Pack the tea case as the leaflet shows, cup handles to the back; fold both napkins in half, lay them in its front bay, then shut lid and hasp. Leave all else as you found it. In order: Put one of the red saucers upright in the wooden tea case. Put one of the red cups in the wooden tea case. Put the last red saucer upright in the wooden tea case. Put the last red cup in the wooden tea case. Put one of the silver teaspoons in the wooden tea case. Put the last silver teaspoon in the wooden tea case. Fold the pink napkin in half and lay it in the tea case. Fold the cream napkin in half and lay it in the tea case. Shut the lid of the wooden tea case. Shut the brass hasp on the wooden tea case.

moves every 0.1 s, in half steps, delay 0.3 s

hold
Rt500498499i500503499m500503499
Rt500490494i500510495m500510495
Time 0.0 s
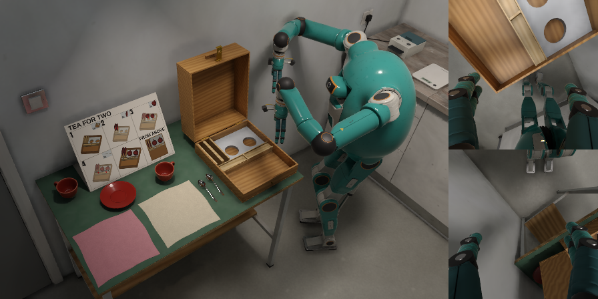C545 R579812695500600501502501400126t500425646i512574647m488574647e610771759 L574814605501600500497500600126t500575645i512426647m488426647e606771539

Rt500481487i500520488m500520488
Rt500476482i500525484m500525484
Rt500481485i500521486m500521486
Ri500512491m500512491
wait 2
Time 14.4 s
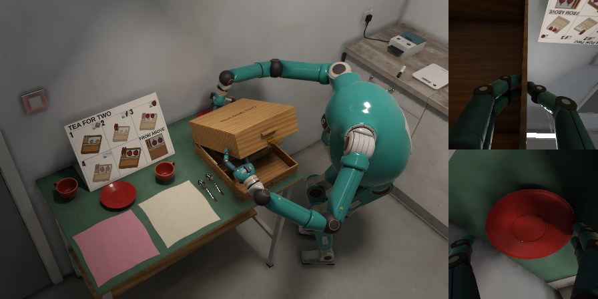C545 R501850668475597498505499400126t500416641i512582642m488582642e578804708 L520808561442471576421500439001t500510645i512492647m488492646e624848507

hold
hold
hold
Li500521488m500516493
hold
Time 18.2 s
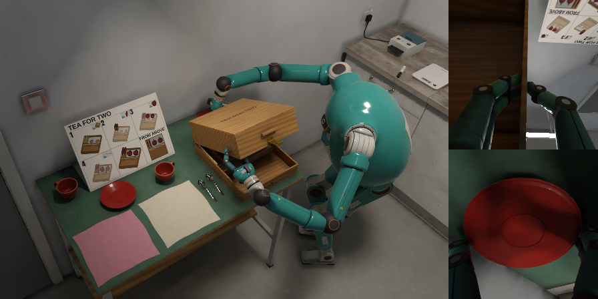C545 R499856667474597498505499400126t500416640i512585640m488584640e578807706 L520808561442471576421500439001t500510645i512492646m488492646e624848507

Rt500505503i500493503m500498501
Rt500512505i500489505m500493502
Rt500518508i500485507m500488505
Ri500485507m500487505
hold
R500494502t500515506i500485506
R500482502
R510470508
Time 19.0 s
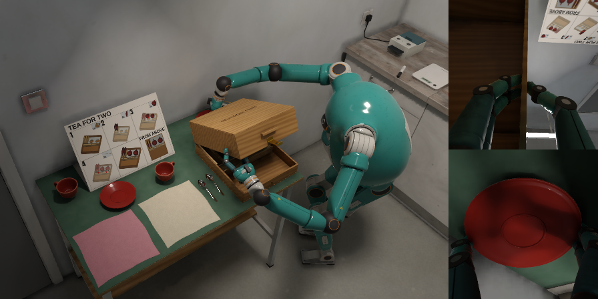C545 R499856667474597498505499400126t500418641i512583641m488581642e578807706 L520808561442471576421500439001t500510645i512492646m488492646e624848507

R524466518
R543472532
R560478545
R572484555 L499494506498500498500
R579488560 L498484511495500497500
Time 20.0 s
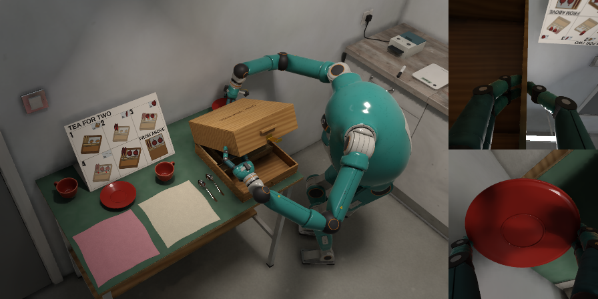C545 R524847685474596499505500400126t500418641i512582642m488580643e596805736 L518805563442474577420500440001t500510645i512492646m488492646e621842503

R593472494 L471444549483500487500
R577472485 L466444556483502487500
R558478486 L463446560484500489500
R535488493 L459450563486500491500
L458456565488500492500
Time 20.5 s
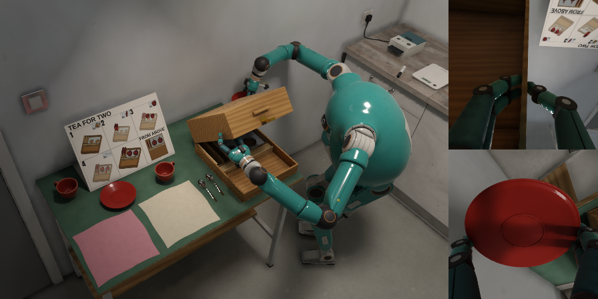C545 R549841690474597499506500400126t500418641i512581642m488580643e610798749 L511792573440490579420501440001t500510645i512493646m488492646e608818496

R502498500 L454460568491500494500
L453466570491500496500
L453472572491500496500i500520489m500516492
L451478573493498495500
L451484573493498495500
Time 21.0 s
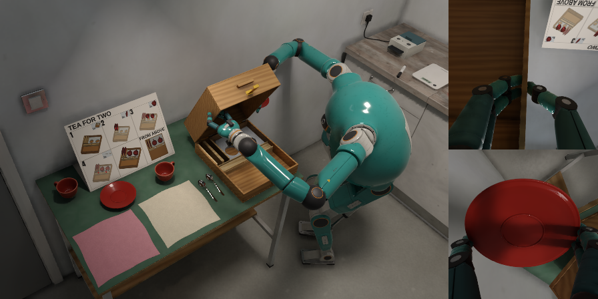C545 R555839689475597499505500400126t500418641i512581642m488580643e611797750 L499779589440503580420500440001t500510645i512493645m488492647e591797504

R500498502 L454490568493500495500
L463496558495500497500
L469498549496500499500i500520491
L477500539496500499500
L483502530
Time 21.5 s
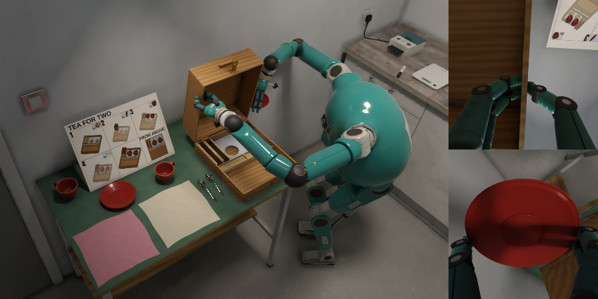C545 R555839689475597499505500400126t500418641i512581642m488580643e611797750 L485775608441512580420501440001t500510645i512493644m488492647e577789521

Rt500514506i500488505m500486505 L488502523498500500500
L490502520
L491502518500500500500
L493502518500500500500
L495502515498500500500
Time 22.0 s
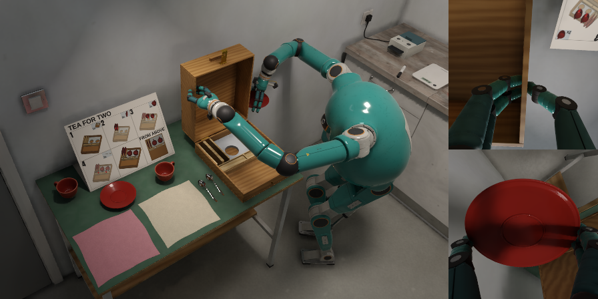C545 R555839689475597499505500400126t500418641i512581642m488580643e611797750 L479775615441516579420500440001t500510645i512493645m488492647e573787530

L496502511
L498500509500500500500i500519491m500517491
hold
hold
hold
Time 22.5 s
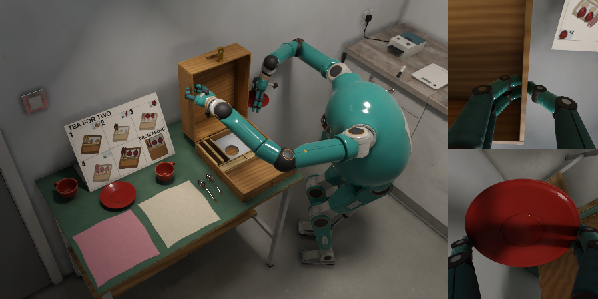C545 R555839689475597499505500400126t500418641i512581642m488579643e611797750 L477776619441517579420500440001t500510645i512493645m488492647e571787533

hold
hold
R500498498
Li500518492
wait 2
Lt500480490i500513495m500513494
Lt500494498i500504499m500504499
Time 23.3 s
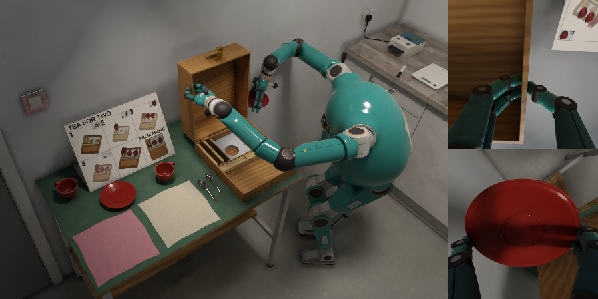C545 R555839689475597499505500400126t500418641i512581642m488579643e611797750 L477776619441518579420500440001t500510645i512492645m488492647e571787533

Lt500501500i500499500m500499500
Ri500489505m500485506 Lt500502500i500498500m500498500
Lt500503499i500497499m500496499
L502500500t500503499i500495500m500494500
Lt500513499i500486501m500485500
Lt500521499i500481502m500481500
Lt500516500
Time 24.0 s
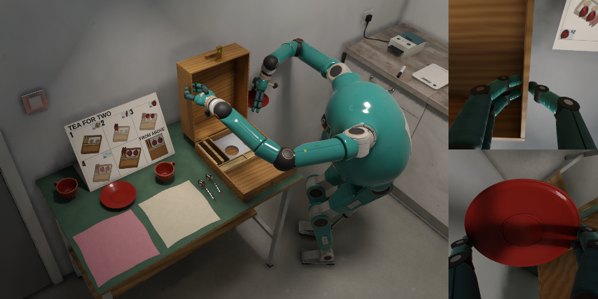C545 R555839689475597499505500400126t500417641i512581642m488579643e611797750 L477776619441517579420500440009t500515645i512489645m488489647e571787533

Lt500507501i500490501
Lt500500501i500495500
hold
hold
hold
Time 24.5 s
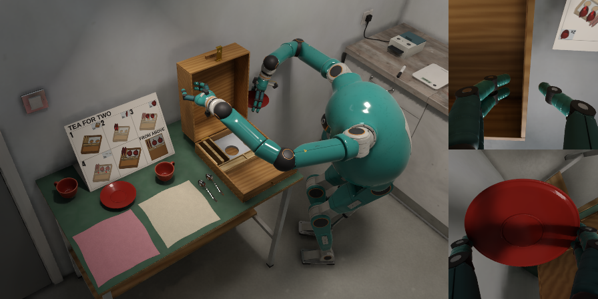C545 R555839689475597499505500400126t500417641i512581642m488579643e611797750 L477776619441517579420500440045t500532646i512471647m488470647e571787533

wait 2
L503498495
L516496478
L531494459
L547492438
L556494424496500499500
L562508421482502491500
L562520422470504483500
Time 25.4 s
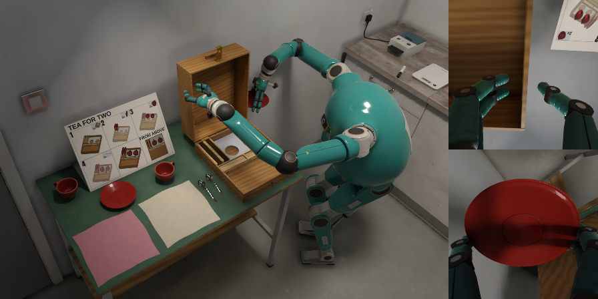C545 R555839689475597499506500400126t500417641i512581642m488579643e611797750 L482775613441517579420500440045t500531646i512470647m488470647e576786523

L562528422466504480500
L560534423464502481500
L560534423461502479500
L561534425461504479500
L561534425461504479500
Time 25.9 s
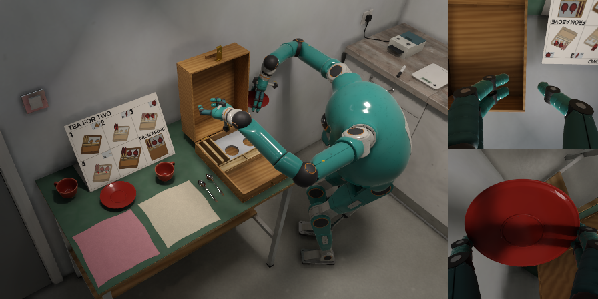C545 R555839689475597499506500400126t500417641i512581642m488579643e611797750 L499780591445541573419496441045t500531646i512470647m488470647e591778506

L559534425461504479500
Ri500490504m500484505 L558534423461502479500
L561536425463502479500
L561534425464504481500
L559534425462504481500
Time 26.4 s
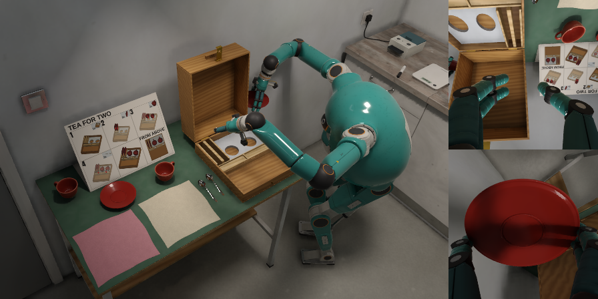C545 R555839689475597499505500400126t500417641i512581642m488579643e611797750 L516790569458573554417492446045t500531646i512470647m488470647e601772499

L559536425461502479500
L559536427461502479500
L557534430464502481500
L554534434468502482500
L542528447475502485500
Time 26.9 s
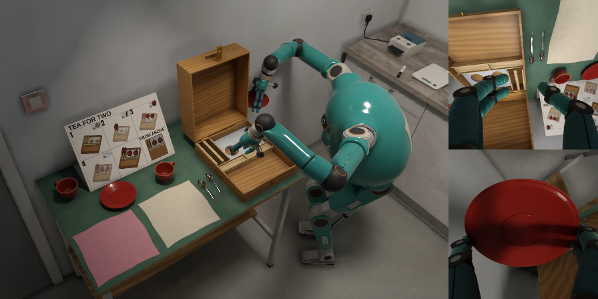C545 R555839689475597499506500400126t500417641i512581642m488579643e611797750 L534800548475594524414489451045t500531646i512470647m488470647e609769494

L528518464482502489500
L513508481489500494500
L505502495
hold
hold
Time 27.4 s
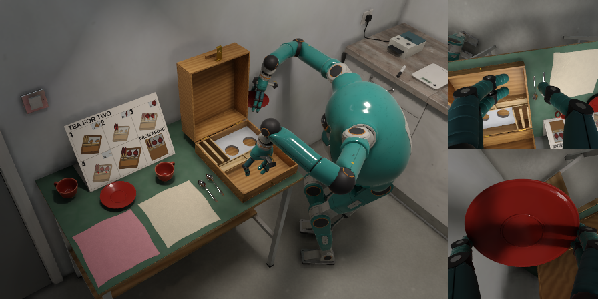C545 R555839689475597499505500400126t500417641i512581642m488579643e611797750 L546807533488599501411490455045t500531646i512470647m488470647e613769492

B499501499
B495506495
B488514488
B483519483
B483519483
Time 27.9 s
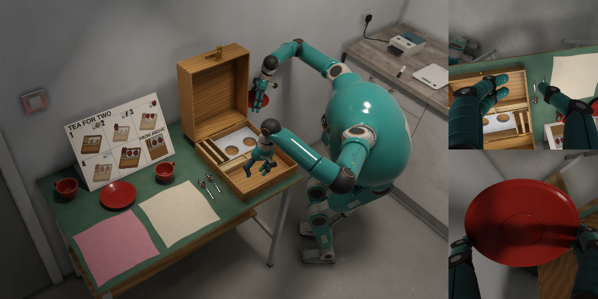C545 R555839689475597499505500400126t500417641i512581642m488579643e612797749 L546807533488599500411490455045t500531646i512470647m488470647e613769492

R502498500t500514506i500492504m500484506 B488514488
hold
B500503497
B501505495
B499510490
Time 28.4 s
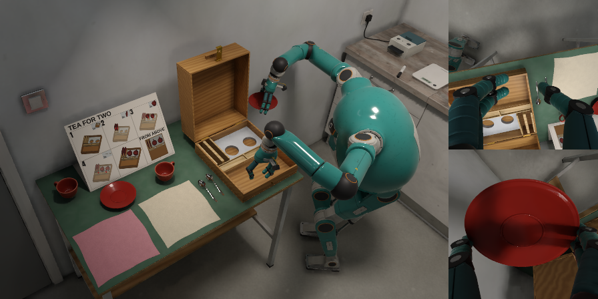C545 R567838685474597500500500400126t500417641i512582642m488579643e625797743 L549807530488599501409490460045t500531646i512470647m488470647e613769486

B497516487
B497520483
B497523480
B496526477
B496529475
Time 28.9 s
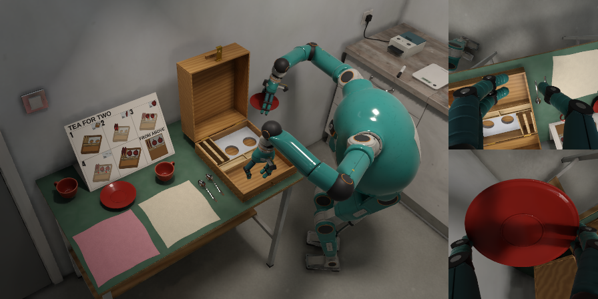C545 R569839684475597501497500400126t500417641i512582642m488579643e630797739 L546807530488599501408490463045t500531646i512470647m488470647e608769483

B496531473
B495533471
B495535469
B495536468
B495537468
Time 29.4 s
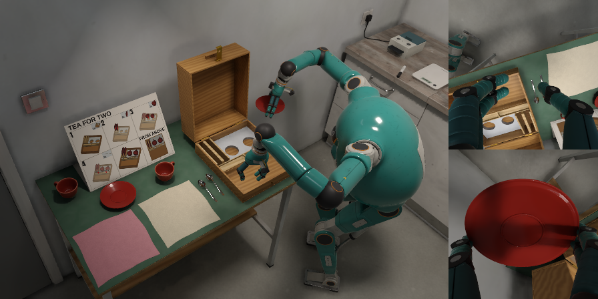C545 R576839678475597503487500401126t500417641i512582642m488579643e644797727 L539807527489599503405490472045t500531646i512470647m488470647e596769474

B495538468
Ri500492503m500482506 B495537468
B495536468
B496535469
B496534470
